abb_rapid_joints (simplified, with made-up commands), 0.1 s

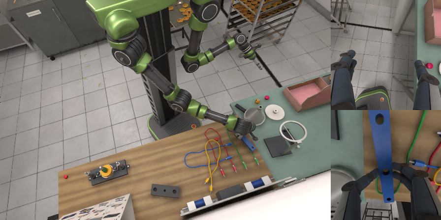R joints -28 33 56 35 -68 118, 594 123 894, -1 -1 -100, -11 -99 1, 23, tips 0 -21 144, 12 20 146, -12 20 146. L joints 73 -17 125 41 -77 79, 267 574 974, 17 55 -82, 95 -30 0, 126, tips 0 75 145, 12 -74 147, -12 -74 147. Torso joints 717. Base. Camera 740 -430 2047, -45 22 -87, 59 80 -10
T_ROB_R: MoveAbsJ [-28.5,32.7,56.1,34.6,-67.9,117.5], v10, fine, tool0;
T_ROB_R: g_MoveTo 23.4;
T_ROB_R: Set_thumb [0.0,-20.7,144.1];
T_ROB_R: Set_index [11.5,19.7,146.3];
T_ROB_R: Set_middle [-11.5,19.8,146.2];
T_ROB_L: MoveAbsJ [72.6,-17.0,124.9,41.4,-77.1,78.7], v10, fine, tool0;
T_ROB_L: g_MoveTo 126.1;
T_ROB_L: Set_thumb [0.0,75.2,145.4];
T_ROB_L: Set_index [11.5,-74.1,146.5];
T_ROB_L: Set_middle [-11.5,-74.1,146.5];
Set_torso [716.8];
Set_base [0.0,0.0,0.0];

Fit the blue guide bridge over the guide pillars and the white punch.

T_ROB_R: MoveAbsJ [-28.5,32.6,57.7,34.2,-69.2,118.5], v80, fine, tool0;
T_ROB_R: g_MoveTo 8.7;
T_ROB_R: Set_thumb [0.0,5.9,131.8];
T_ROB_R: Set_index [11.5,-3.3,137.3];
T_ROB_R: Set_middle [-11.5,-2.1,137.2];
Set_base [-0.2,0.0,0.0];
